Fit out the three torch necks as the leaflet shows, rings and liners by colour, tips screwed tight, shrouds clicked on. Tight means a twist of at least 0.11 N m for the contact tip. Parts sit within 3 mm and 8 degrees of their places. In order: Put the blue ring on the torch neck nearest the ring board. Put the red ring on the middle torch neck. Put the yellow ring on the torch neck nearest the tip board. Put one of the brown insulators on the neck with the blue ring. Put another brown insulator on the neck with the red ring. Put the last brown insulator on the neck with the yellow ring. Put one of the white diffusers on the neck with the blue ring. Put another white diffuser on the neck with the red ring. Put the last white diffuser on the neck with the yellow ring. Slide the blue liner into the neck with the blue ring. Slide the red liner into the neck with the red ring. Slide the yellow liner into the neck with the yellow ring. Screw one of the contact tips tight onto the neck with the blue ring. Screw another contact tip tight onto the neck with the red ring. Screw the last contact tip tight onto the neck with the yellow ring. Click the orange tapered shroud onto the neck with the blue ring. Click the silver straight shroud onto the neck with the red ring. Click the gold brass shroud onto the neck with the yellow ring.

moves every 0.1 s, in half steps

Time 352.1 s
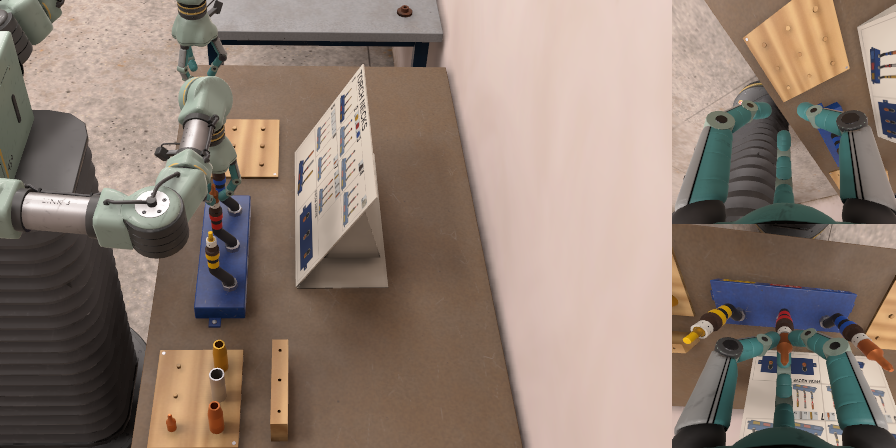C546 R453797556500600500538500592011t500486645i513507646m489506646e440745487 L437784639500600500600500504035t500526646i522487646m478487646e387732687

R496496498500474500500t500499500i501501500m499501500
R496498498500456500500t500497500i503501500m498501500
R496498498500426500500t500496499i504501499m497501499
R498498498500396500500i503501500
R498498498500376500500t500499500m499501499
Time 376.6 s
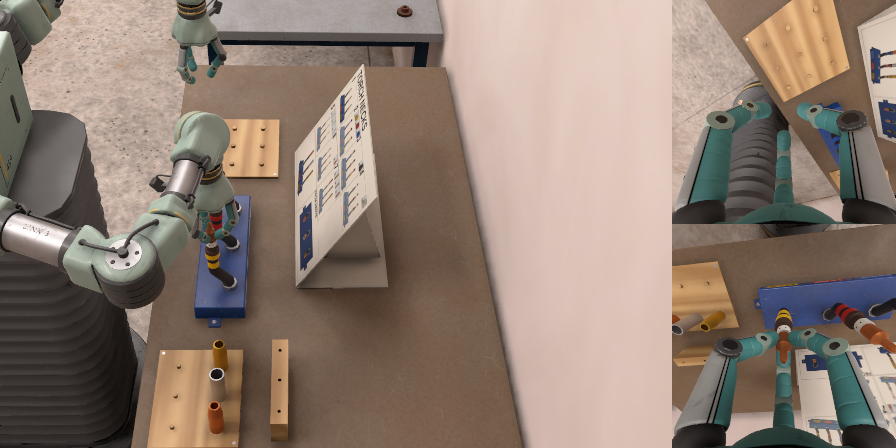C546 R455796530499600500555500584011t500485646i512506646m489505646e433748464 L437784639500600500600500504035t500526646i522487646m478487646e387733687

R498498498500500500500
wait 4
R498498498
hold
hold
Rt501509496i486494492m510496495
R500498498500494500500t500504499i493497497m505498498
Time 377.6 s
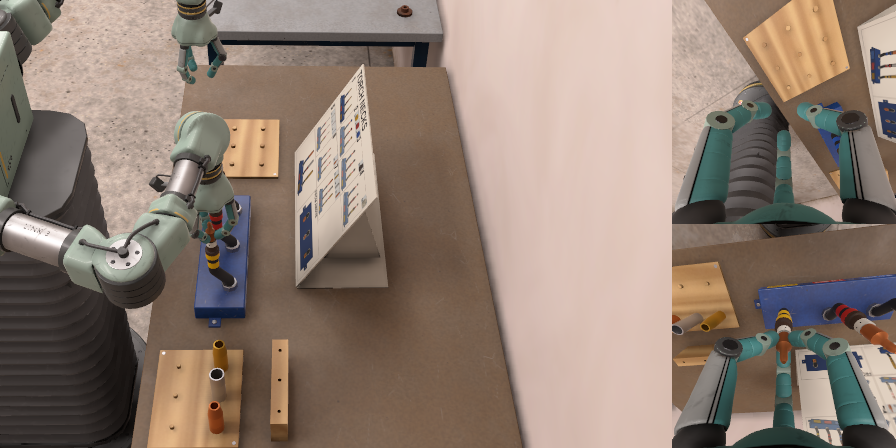C546 R455796530499600500554500584011t500485646i512507646m489506646e433748464 L437784639500600500600500504035t500526646i522487646m478487646e387733687

R500500498500486498500t500499500i500500501m499500500
R498502498500472498500t500498500i501501500m499501500
R496502496500456498500t500497500i502501500m498502500
R494502496500426500500t500497500i503502499m497502500
R494500496500396500500m497502500
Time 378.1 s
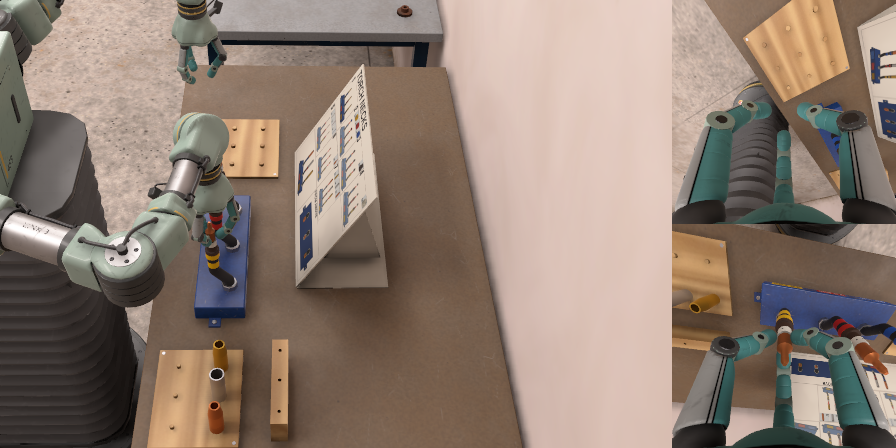C546 R454797530500600500525500597019t500481646i516509646m486507646e433746463 L437784639500600500600500504035t500526646i522487646m478487646e387733687

R496498498500374500500
R498496498500366500500t500499500i502501500m496502500
R498496498500364500500t500499500m497502500
R498496498500362500500t500498500
R498498498500362500500
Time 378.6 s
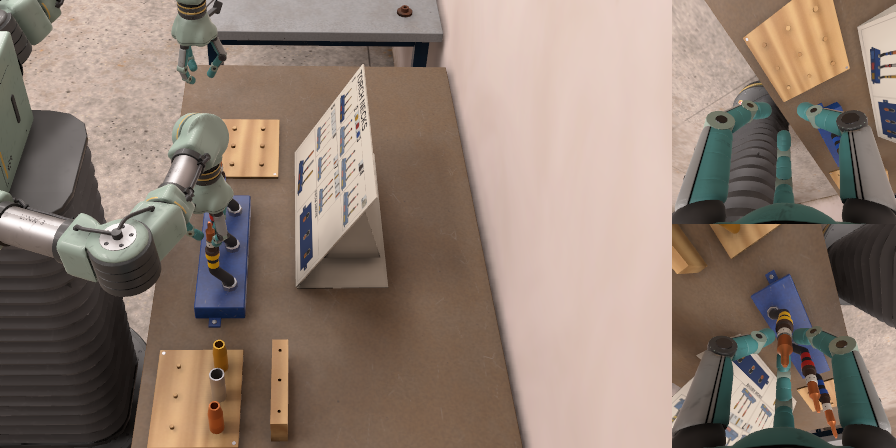C546 R454797530500600500434500575025t500479646i518510646m482510646e433739463 L437784639500600500600500504035t500526646i522487646m478487646e387733687

R498498498500362500500m499501500
R498498498500362500500i501501500
R498496498500362500500
R498498498500362500500i501501500
R498498498500362500500i500500501
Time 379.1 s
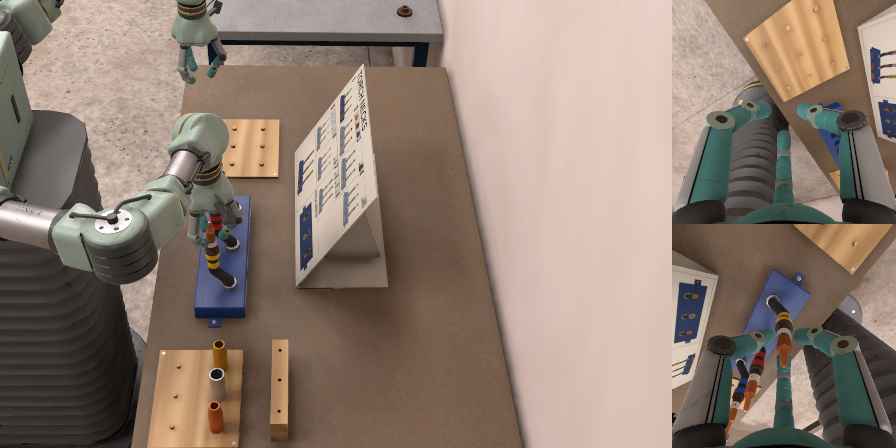C546 R454797530500600500401500485027t500479646i519511646m481510646e432733463 L437784639500600500600500504035t500526646i522487646m478487646e387733687

R496498498500362500500
R498496498500362500500
R498496498500362500500
R498496498500362500500
R498498498500362500500
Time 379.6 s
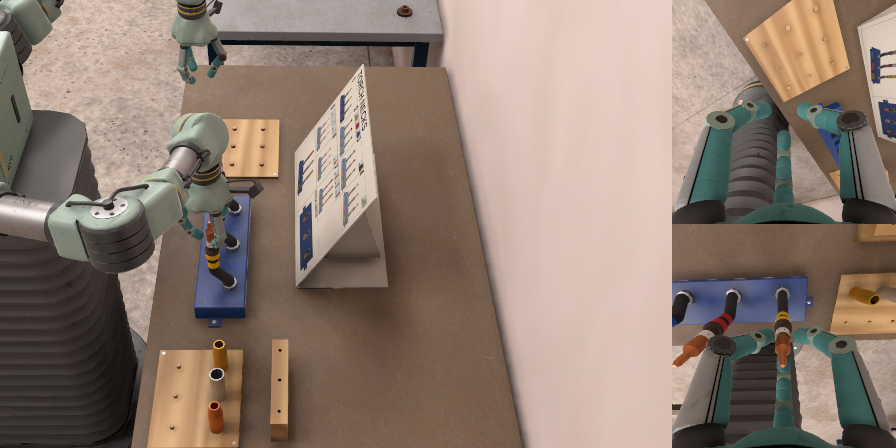C546 R454796530500600500459500409027t500479646i518511647m481510646e431727464 L437784639500600500600500504035t500526646i522487646m478487646e387733687

R498498500500362500500
R498498498500362502500
R498498498500362502500
R498498498500362500500
R496498498502362500500
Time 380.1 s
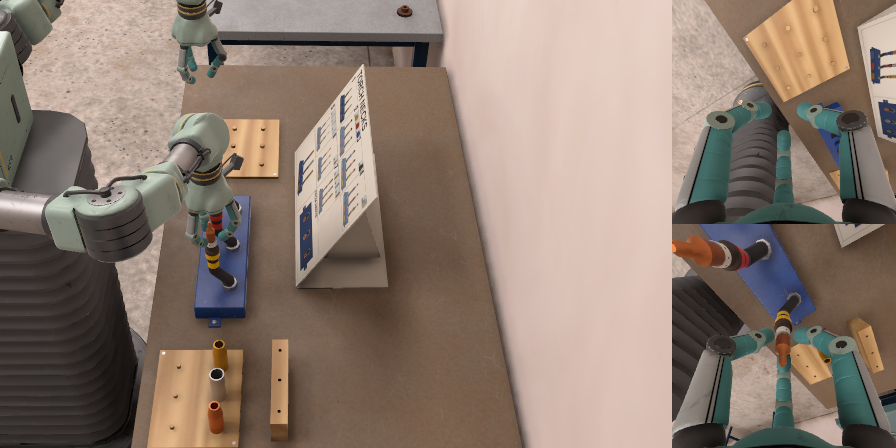C546 R454797530500600500555500417027t500479646i518511647m481510646e431723465 L437784639500600500600500504035t500526646i522487646m478487646e387733687

R496498498502362500500
R498498498500362500500
R498498498500362500500
R498496498500362500500
R498496498500362500500
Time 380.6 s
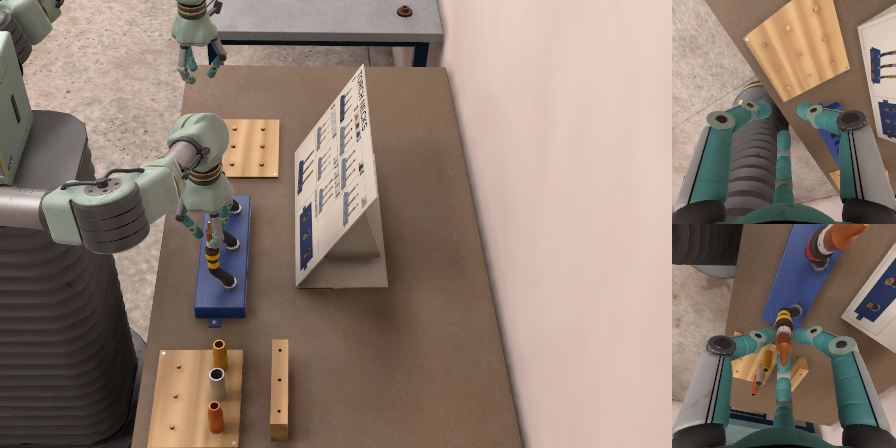C546 R454796530500600500600500492027t500479646i518511647m481510646e430720466 L437784639500600500600500504035t500526646i522487646m478487646e387733687

R498498498500370500500
R498498498500408500500
R498498498500450500500
hold
hold
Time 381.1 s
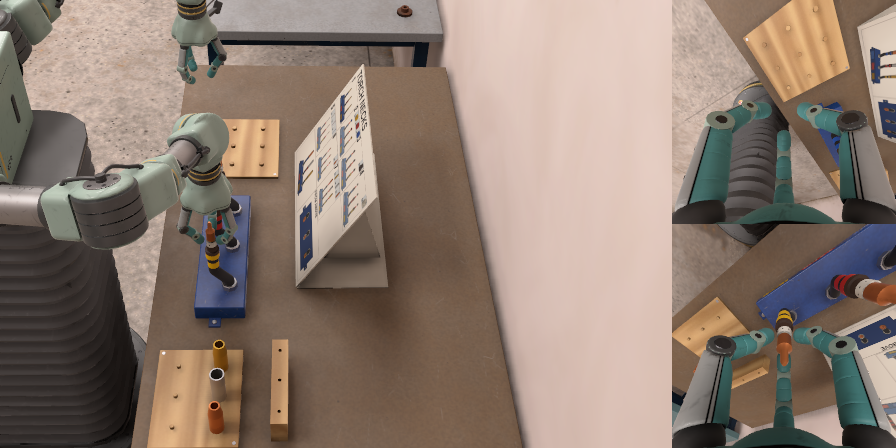C546 R454796530500600500586500550027t500479646i518511647m481510646e430718466 L437784639500600500600500504035t500526646i522487646m478487646e387733687

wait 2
R498498498500502500500t500504500i495497499m504498500
R498498498500506500500i495497499
R498498498500512500500t500504500i496497500
R496498498500522500500t500504500i496498500m504498500
R496498498500542500500t500504500i496498500m504498500
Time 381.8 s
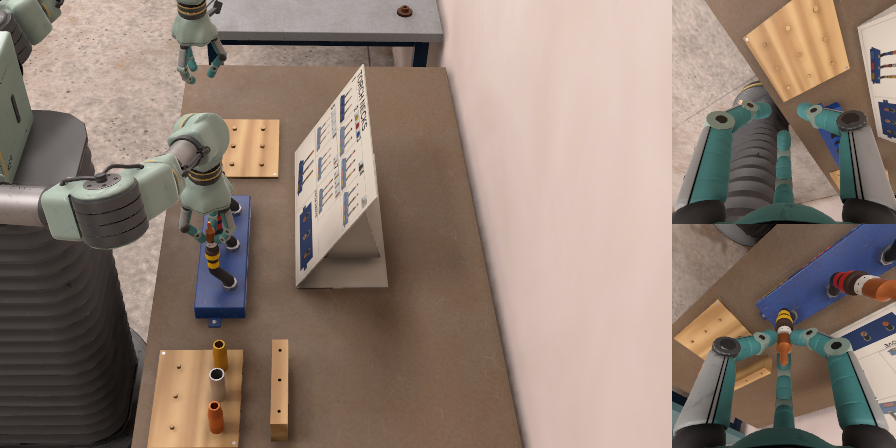C546 R454796530500600500589500545017t500483646i514508647m485508646e430718466 L437784639500600500600500504035t500526646i522487646m478487646e387733687

R496498498500566500500t500504500i500501500
R498498498500596500500t500503498i495497497m504498498
R498498498500618500500t500506496i490494494m508495495
R500498498500634498500t500509495i485492492m511493493
R498498498500640498500t500510495i484492491m512492492
